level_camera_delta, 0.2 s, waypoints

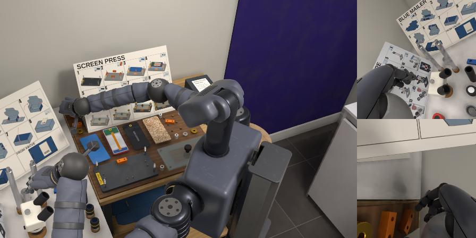R -369 1275 1352, 15 80 58, -97 0 25, 32, tips 15 14 124, 15 79 125, 6 44 74, -10 40 66, -21 39 59. L -281 990 719, 0 100 0, 88 0 -47, 96, tips 15 12 123, 21 -106 124, 4 -106 125, -13 -107 122, -28 -104 102. Base. Camera 1311, 5 68 73, 100 -7 0

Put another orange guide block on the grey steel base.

R500510500500500500501t500499500i500500500m500499500r500500500l499500500 L500500499
